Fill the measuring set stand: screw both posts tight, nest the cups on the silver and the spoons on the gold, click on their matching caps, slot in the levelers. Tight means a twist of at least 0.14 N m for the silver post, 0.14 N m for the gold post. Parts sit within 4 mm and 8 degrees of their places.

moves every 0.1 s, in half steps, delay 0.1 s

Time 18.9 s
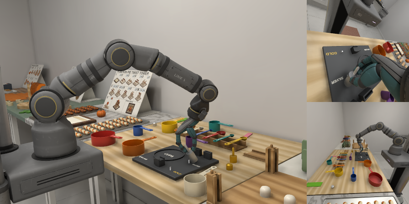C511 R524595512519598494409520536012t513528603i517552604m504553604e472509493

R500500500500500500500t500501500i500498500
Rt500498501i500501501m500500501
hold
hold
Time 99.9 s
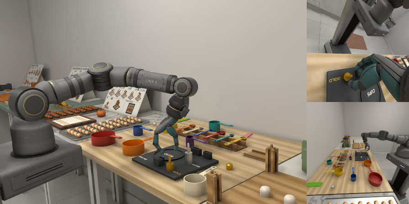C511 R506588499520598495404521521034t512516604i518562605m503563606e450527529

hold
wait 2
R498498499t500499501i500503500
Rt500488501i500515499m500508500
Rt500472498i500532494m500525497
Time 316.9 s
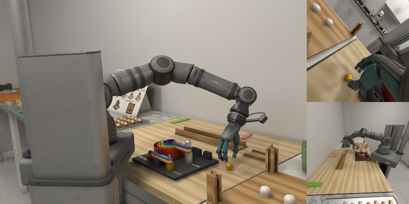C511 R557600502499600500421499438035t513515605i518563605m503563605e504527534

hold
hold
R498510499498500499500
R495524496
R494532498498500499500
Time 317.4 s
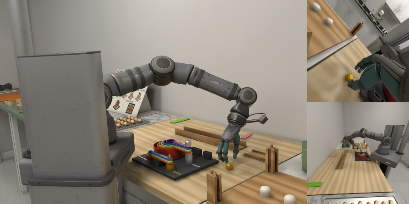C511 R557602502500600500421500438035t513515605i518563605m503563605e504527534

R497530500
R499524502
R499518502
R499510502
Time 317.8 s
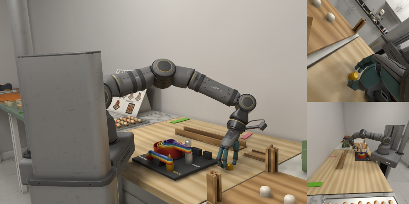C511 R557607502500600499421500438035t513515605i518563605m503563605e505530534

hold
hold
Rt500503500i500497500m500497500
Rt500505500i500495500m500495500
Rt500505500i500495500
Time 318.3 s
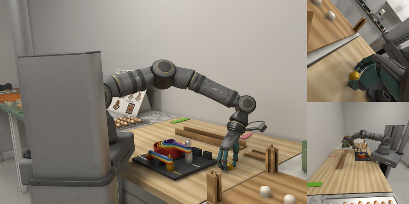C511 R557608502500600499421500438031t513517605i518560605m503560605e505530534

Rt500505500i500495500m500495500
Rt500504500i500495500m500495500
Rt500504500i500494500m500495500
Rt500505500i500494500m500495500
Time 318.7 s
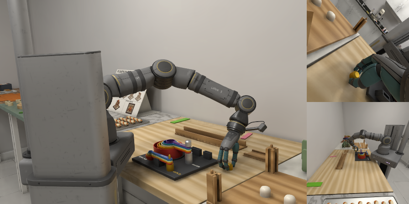C511 R557608502500600499421500438019t513522605i518554606m503554605e505530534

Ri500494500m500495500
Rt500499500i500500499m500495500
Rt500505499i500496499m500500499
Rt500510497i500494498m500500499
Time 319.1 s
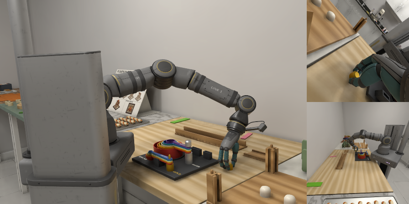C511 R557608502500600499421500438017t513522605i518552605m503551606e505530534

Rt500509498i500495499
hold
Rm501498499
R500498500
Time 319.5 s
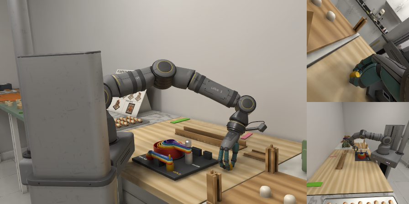C511 R557608502500600499421500438016t512524605i518552606m503552605e505530534

R500490500t501507498
R500482500i499495498
R499468502
R499458502
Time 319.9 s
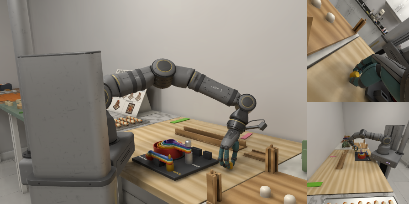C511 R557605502500600500421500438016t513524604i518552605m504552605e504528534

R499450502t502507498
R499452502t502508498
R499468502i500494498
R499484502
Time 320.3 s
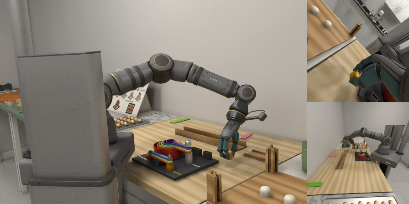C511 R557597502500600500421500438016t514524604i518552605m504552605e503524535

hold
Rm500497499
hold
R496498502t501509498
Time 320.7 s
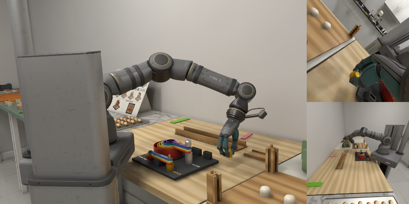C511 R557596502500600499421500438015t514524604i518552605m504552605e503524535

R477488500500502500500
R456476499500504500500
R427466497500508500500
R408462495499512502500
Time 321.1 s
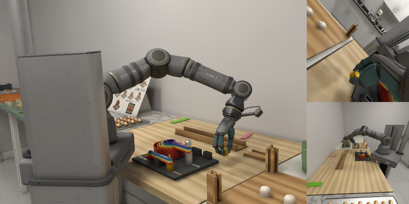C511 R550593502501600500420500440015t514524604i518552605m504552605e499517538

R391464494499518502500
R378468494499520502500
R372478495498522503500
R374488493499522504500
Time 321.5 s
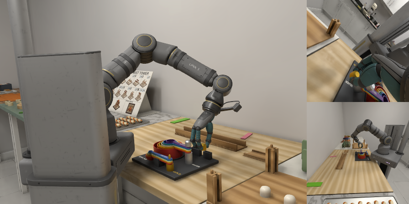C511 R529587500501600499413500450015t514524604i518552605m504552605e486503542

R388498494499520504500
R404504494498514503500
R427508497498510503500
R446508498
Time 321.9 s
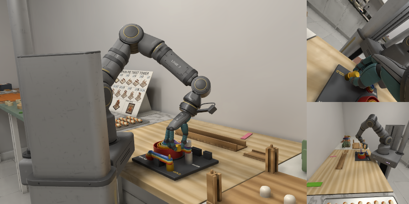C511 R510588499499600498409498459015t514524604i518552605m504552605e477496543

R470504500
R487502500500502500500
hold
hold
